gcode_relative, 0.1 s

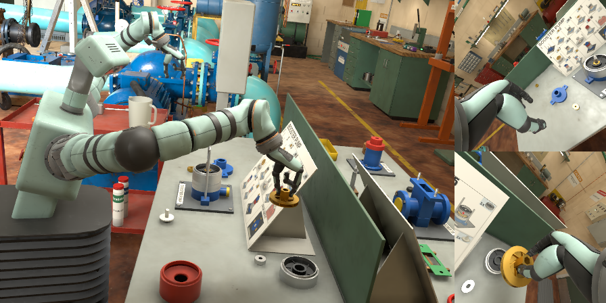R 601 -444 236, 0 -1 -100, 83 -55 1, 8, tips 14 24 105, 14 52 106, 5 37 53. L 450 270 356, 0 0 -100, -98 18 0, 25, tips 13 -13 105, 13 -65 106, 5 -36 63. Base. Camera 150 -1307 690, 30 89 -36, 95 -28 10

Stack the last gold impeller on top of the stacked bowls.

T1 G91 G1 X-4.4 Y23.2 Z6.0 A-0.2 B0.0 C2.6 S0.0
T2 G91 G1 X0.0 Y0.0 Z0.0 A0.0 B0.0 C0.0 S25.1
